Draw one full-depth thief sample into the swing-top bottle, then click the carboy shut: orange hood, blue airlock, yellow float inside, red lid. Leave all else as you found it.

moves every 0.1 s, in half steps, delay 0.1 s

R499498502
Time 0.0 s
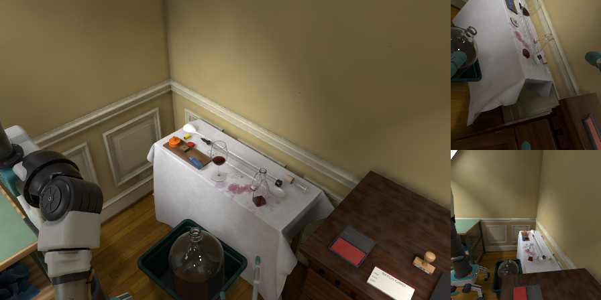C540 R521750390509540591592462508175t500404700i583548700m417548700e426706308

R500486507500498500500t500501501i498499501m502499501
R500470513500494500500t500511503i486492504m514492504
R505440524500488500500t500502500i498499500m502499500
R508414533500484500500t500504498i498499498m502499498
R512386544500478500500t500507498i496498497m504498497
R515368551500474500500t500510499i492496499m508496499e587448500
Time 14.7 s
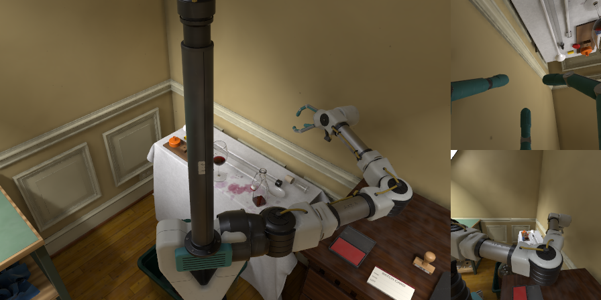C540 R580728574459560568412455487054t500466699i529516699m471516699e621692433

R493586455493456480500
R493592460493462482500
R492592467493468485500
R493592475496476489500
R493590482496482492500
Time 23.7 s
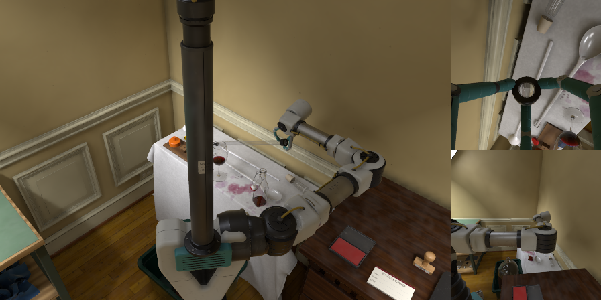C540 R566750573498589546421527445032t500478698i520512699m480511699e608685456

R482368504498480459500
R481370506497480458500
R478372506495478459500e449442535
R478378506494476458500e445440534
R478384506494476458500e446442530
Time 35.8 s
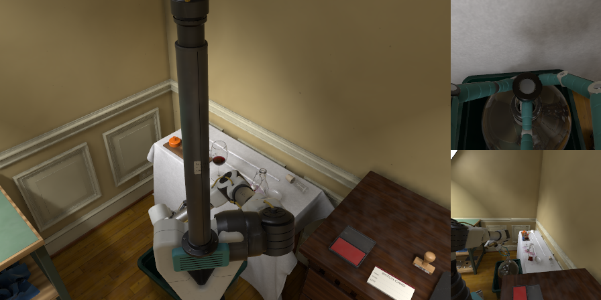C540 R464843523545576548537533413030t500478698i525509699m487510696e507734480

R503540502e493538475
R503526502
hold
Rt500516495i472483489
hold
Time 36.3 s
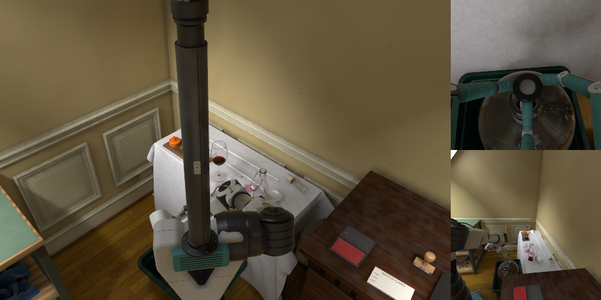C540 R464849523544575548537534413030t500479698i525510699m487510696e506742476

hold
hold
hold
hold
hold
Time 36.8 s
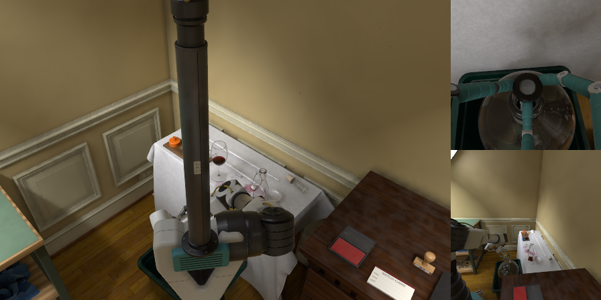C540 R464850523544575548537534413030t500479698i525509699m487510696e506742476

hold
hold
hold
hold
Rt500516496m520489492
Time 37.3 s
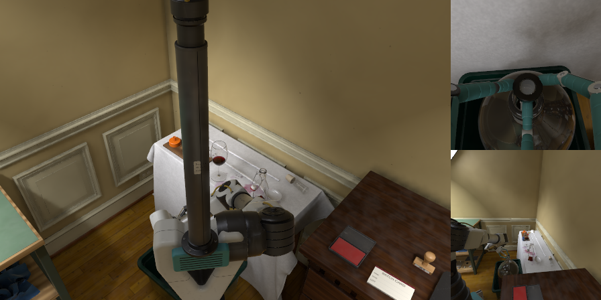C540 R464850523544575548537534413030t500479698i525509699m487510696e506742476

hold
hold
hold
hold
hold
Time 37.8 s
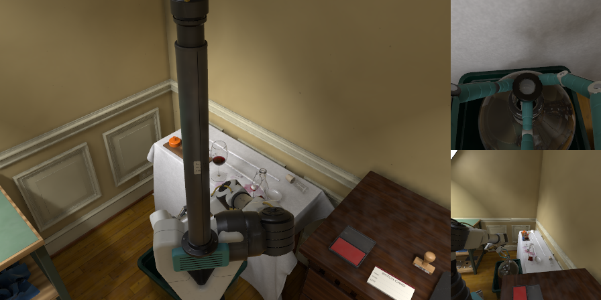C540 R464850523544575548537534413030t500478698i525509699m487510696e506742476

R505474504501494498500
R508450506500488500500
R511418508500480500500m521489491
R513396510499476502500
R513382512499472502500
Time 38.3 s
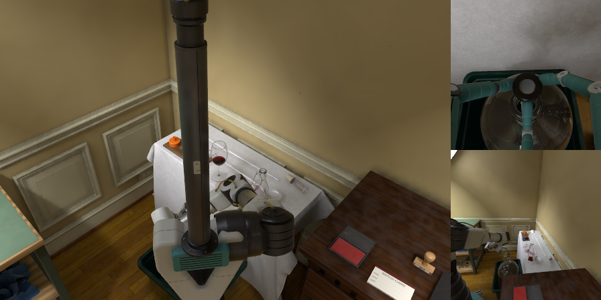C540 R464843524540576551543533416031t500478698i525509699m487510695e510738479

R516374512499470502500t499516495m520489493
R518368513499470502500
R521360515499470502500
R521354518498472503500e581388535
R520350520498472503500
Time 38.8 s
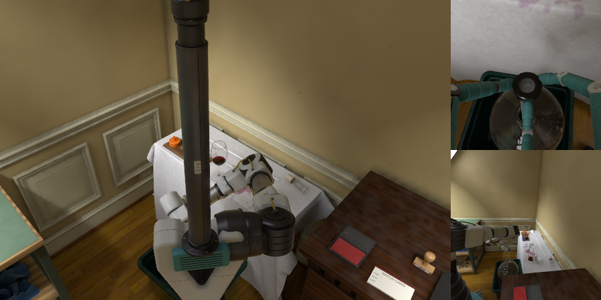C540 R467818526527578556559533426031t500478698i526509699m488510695e527720489

R520350520498472503500
R520350517499472502500
R518354513502474501500
R514356511504474498500
R514362508505474496500
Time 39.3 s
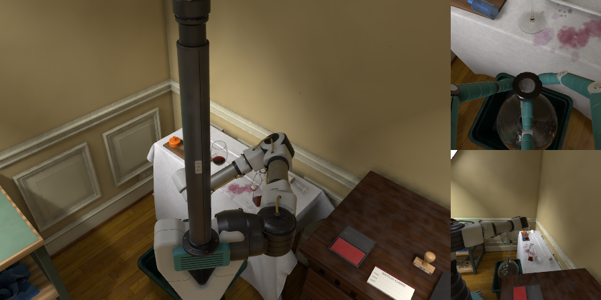C540 R470789530513580559571534438031t500478698i526509699m488510695e544698493

R511364508505474496500t499516495i470484488
R510372507507478498500
R508380506507480498500
R506396505505486496500
R505412504
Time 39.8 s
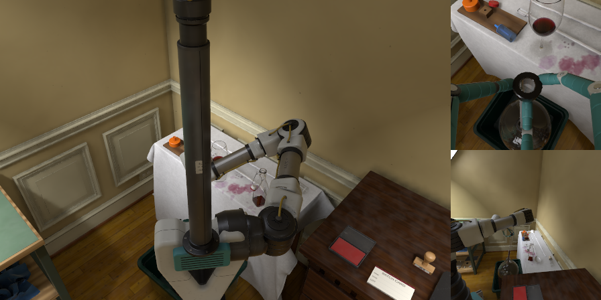C540 R472763532504578562580535452031t500478698i525509699m487510695e556681490

R503432502
R502448501504500498500
R500466500i471482488m520491493
hold
R498492499
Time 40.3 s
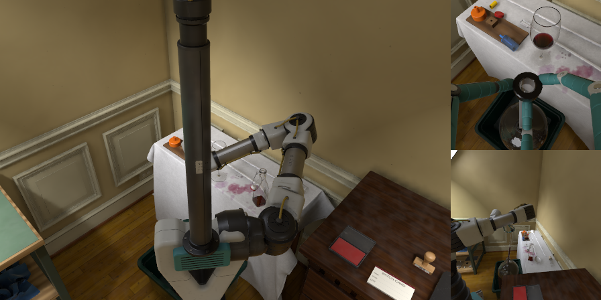C540 R473752533503578563582534454031t500478698i525509699m487510695e560673488

hold
hold
hold
R505498484506500499500
R511498471
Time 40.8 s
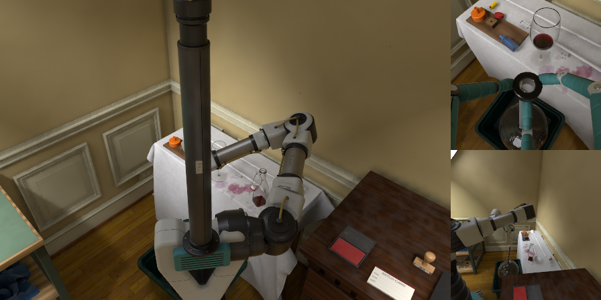C540 R473751533503578563582534454031t500478698i525509699m487510695e560673488

R518500459507500500500
R520500455507500500500
R518500459507500500500
R515500463t499515496m521492493
R511500476504500501500t499515496i471481487m522491492
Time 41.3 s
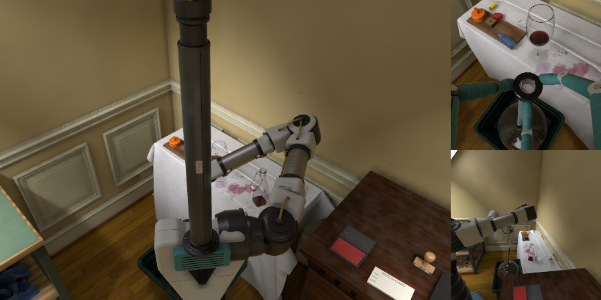C540 R477751526502576566581537455031t500478698i525510699m487510696e563674487

R505498486503500500500m521492492
R500498493e506494499
hold
Rt499515496m522492492
hold
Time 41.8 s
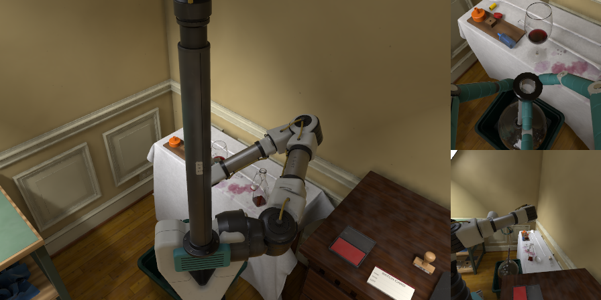C540 R478752524501575566581538456031t500478698i525509699m487510696e564674486

hold
hold
hold
R498494499
R500490497500500497500
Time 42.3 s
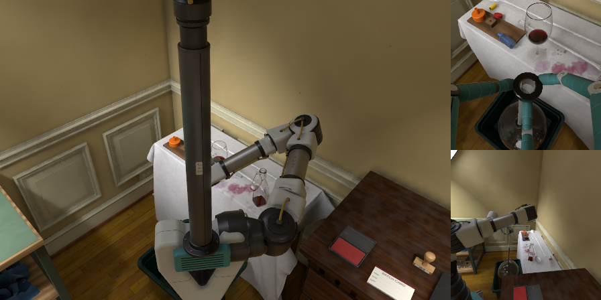C540 R478752524501575566581538456031t500478698i525509699m487510696e564673486

R500486497
R500484497
R501484498
R501482498t499515496i471480487m523493492
R500482497
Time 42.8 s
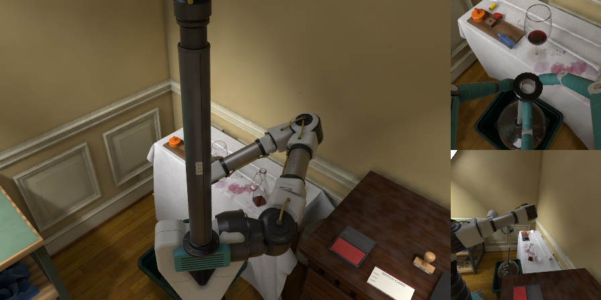C540 R478750524502575566581537455031t500478698i525509699m487510696e564672486

R500484497
hold
hold
hold
R494480498
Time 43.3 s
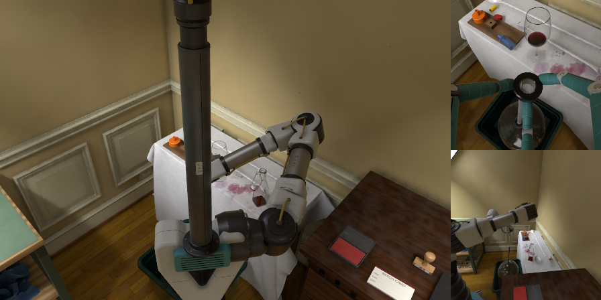C540 R478748524502575566581537455031t500478698i525509699m487510696e565671485

R488464496
R481446496
R475440494
R469434495
R464430495501500496500
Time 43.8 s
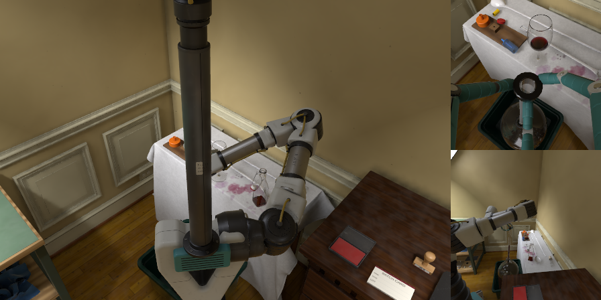C540 R475740524502575566582537455031t500478698i526509699m488510696e563667485

R464424495
R464420495501500496500
R469414495501500496500
R474412495501500496500
R476410495502500494500t499515496i469483487m519491492
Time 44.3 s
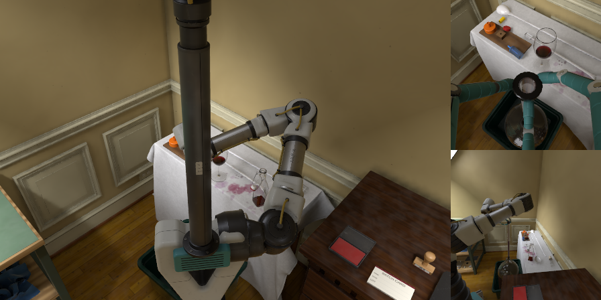C540 R469725523503575566582535455031t500478698i527507699m489511696e557658484

R476412495e480448483
R479426495501500496500
R484444495
R491468496t499515496i469485487m518489492
hold
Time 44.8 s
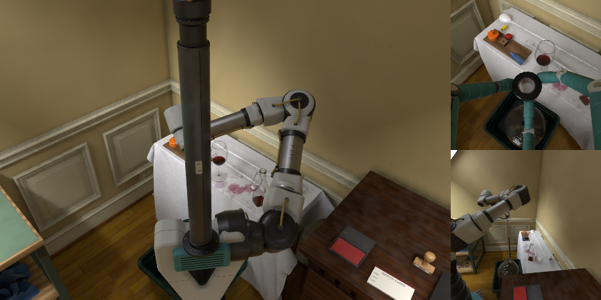C540 R465710523505575566583533455031t500478699i527507699m490512696e552648481

hold
hold
hold
R497496498
R497486498i469485488m519489492e502508507
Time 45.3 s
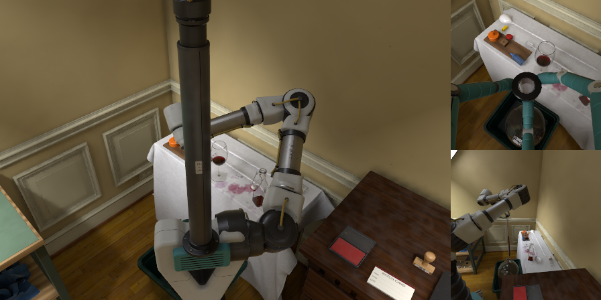C540 R465709523505575566583533455030t500478699i526507698m489511696e552647480

R498470496e504506511
R498450496e503498512
R499434494e504488511
R498426496e501480508
R497432498m519488492e502476507
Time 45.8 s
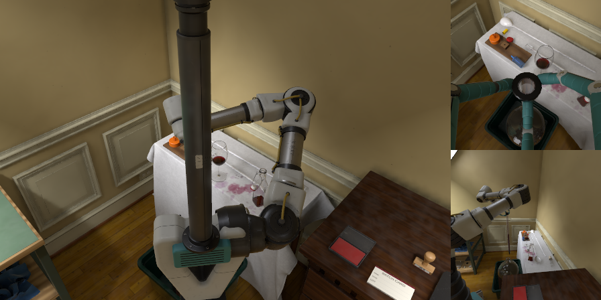C540 R465701523505575566583533455030t500478699i525508698m488510696e552647482

R498440499e501476506
R497448498e501480508
R497460498e501484508
R497476498e500498510
hold
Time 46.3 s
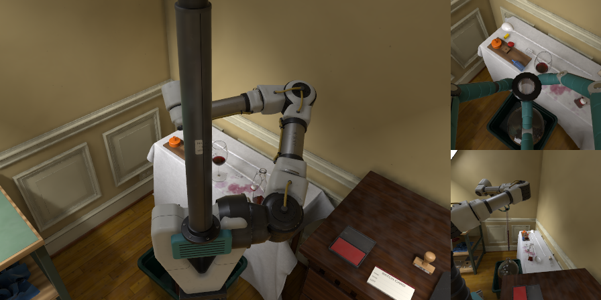C540 R465690523505575566583533455030t500477699i525508698m488510696e551642483

hold
hold
hold
R508478499500502500500e516478489
R520460503500506500500e527452477
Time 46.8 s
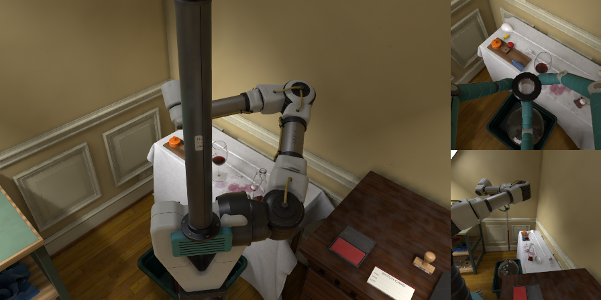C540 R465689523505575566583533455030t500477699i525508698m488510696e551642484

R537432507499508502500m520488491e539418457
R550412510499512502500e547418453
R560396512499512502500e552432454
R567388514499514502500e551436451
R570384517499514502500e548436446
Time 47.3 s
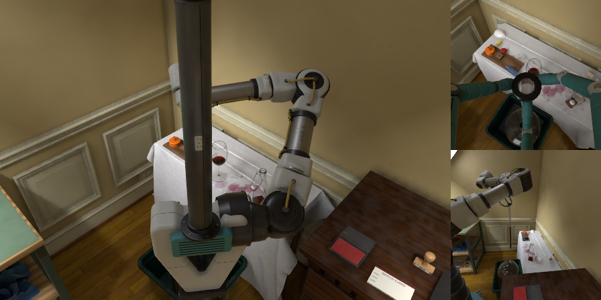C540 R474675526509576565580534450030t500477699i525508698m488510696e558629477

R571380515499516502500e542440447
R569380514500516500500e537440443
R569380514500516500500e532442444
R570382517500516500500e526450447
R570380517500516500500e523450445
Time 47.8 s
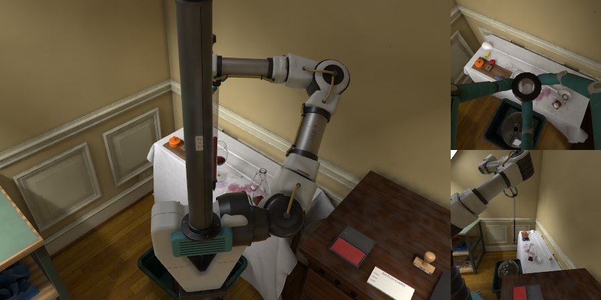C540 R490651529515577563574534441030t500477699i525508698m488510696e565616466

R571382515500516500500e518452446
R573386516500516500500e514458451
R573398516502514501500e514466458
R573414516502514501500e517468457
R571434518500514500500e517476463
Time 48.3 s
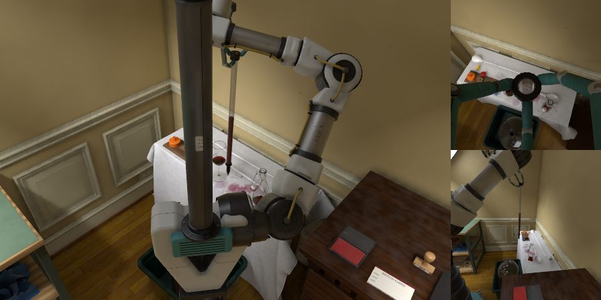C540 R505629533521577560566534434030t500477699i525508698m488510696e568606455

R570448517500512500500i471484488m520487490e519488474
R568464516500512500500e522502487
R570472517501512498500e526508492
R571478518501512498500e528510493
R571480515501512498500e529512494
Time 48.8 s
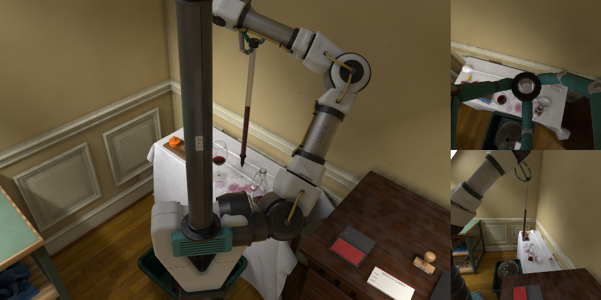C540 R521620536526577558560534428030t500477699i525508698m488509696e571603450

R568486516500510500500e529514494
R565492513500510500500
R552502511
R540506507
R529514504
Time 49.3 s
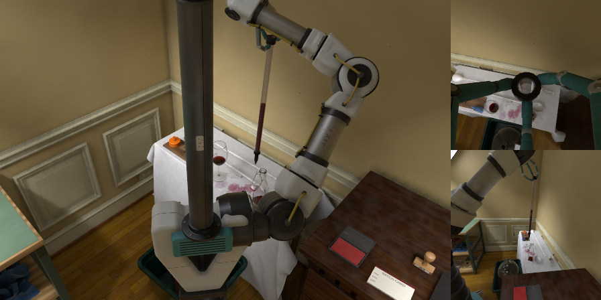C540 R535619540529577556555534424030t500477699i525508698m488509696e576606449

R522516504
R520520503
R520522503
R519520501
R516518502
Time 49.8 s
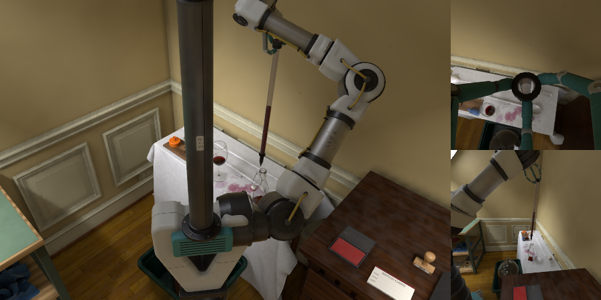C540 R540623541530577556555534424030t500477699i525508698m488509696e581609449

R508510499
R502504497
hold
hold
hold
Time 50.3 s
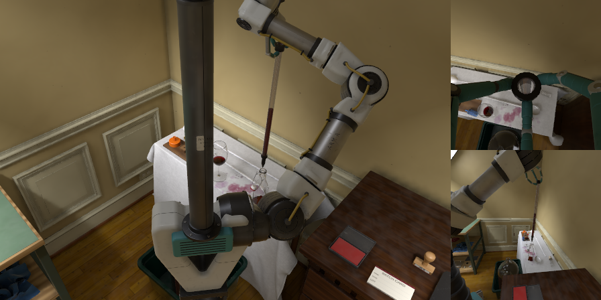C540 R542626541530577556555534424030t500477699i525508698m488509696e584611449

hold
hold
R500500497
R501504498t499517495i472484489m520486490
R503508500
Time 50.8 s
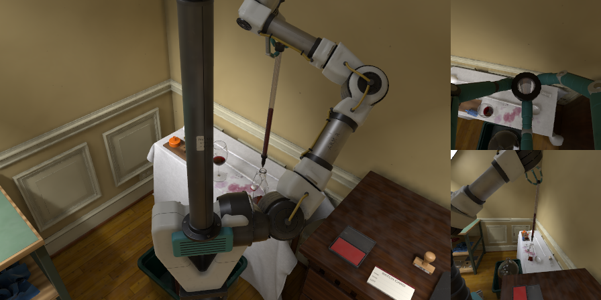C540 R542626541530577556555534424030t500477699i525508698m488509696e584611449

R501510498
R500512497
R498512496
R498512496
R498512496e510506497
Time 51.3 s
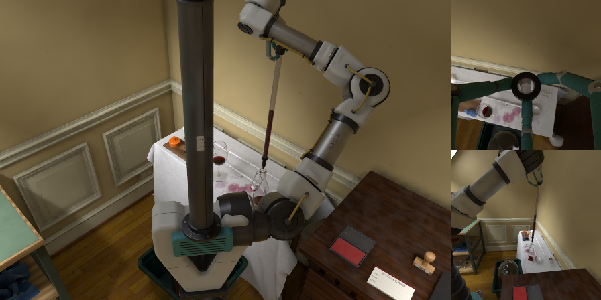C540 R543629542530577556555534424030t500477699i525507698m488509696e585612449

R498512496
R498510496
R498510496
R498512496
R497512498
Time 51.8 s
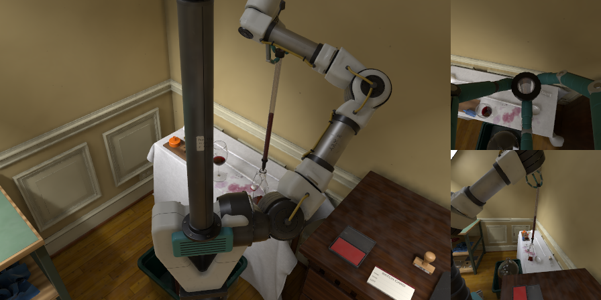C540 R543632542530577556555534424030t500477699i525507698m488509696e586613449

R495512496
R495512496
R496512495
R498512496
R498512496
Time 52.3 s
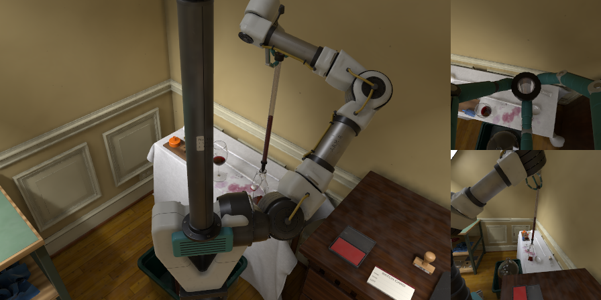C540 R543635542530577556555534424030t500477699i525507698m488509696e587615449

R498512496
R498510496
R498510496
R498510496
R496512495
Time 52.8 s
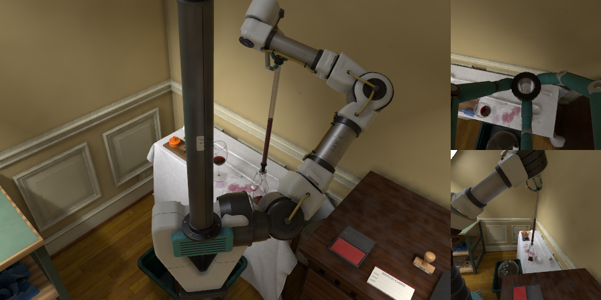C540 R543638542530577556555534424030t500477699i525507698m488509696e588616449

R496512495
R498512496
R497510498
R497510498
R495512496
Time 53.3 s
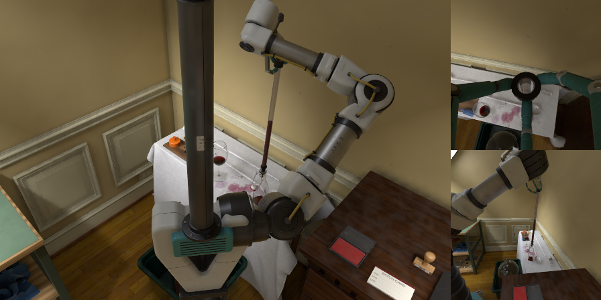C540 R543641542530577556555534424030t500477699i525507698m488509696e590617449

R496512495e510506497
R498512496e510506497
R498510496e510506497
R498512496t499517495i472485490e508508499
R498512496
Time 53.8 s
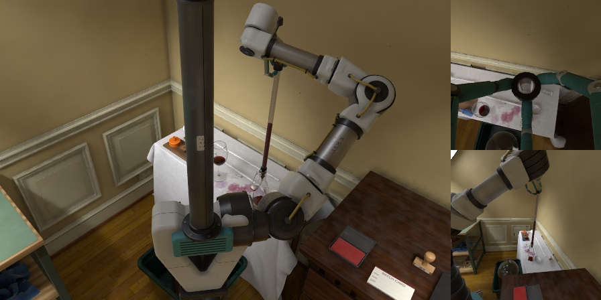C540 R543644542530577556555534424030t500477699i525507698m488509696e590618449

R498512496
R498510496
R498512496
R497496498
hold
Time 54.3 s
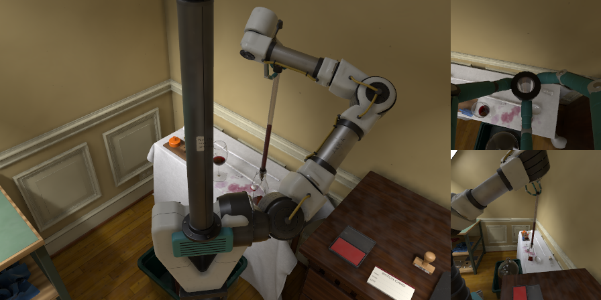C540 R543646542530577557555535424030t500476699i526506698m489508695e591619449

hold
hold
hold
hold
R490498480504500498500
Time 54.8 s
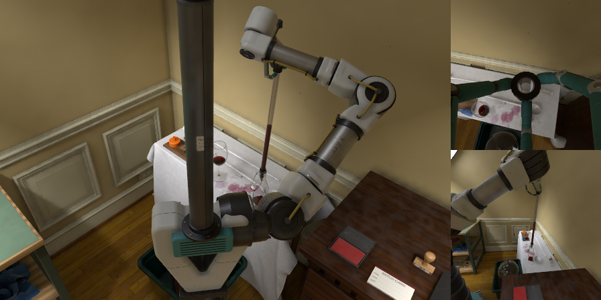C540 R543646542530577556555534424030t500476699i525507698m488508696e591619449

R482500464507502498500
R475500449511500496500
R472502444512500494500
R470504443512500494500
R470504443512500494500
